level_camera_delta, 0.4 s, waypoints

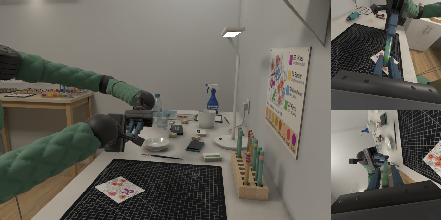R -132 272 826, 15 34 93, -6 94 -34, 28. L -119 299 900, -15 42 -89, -99 0 17, 15. Base. Camera 457, 0 22 97, 100 0 0

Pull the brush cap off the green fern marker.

R501503507499500500500 L500499500500500500485 B500500500
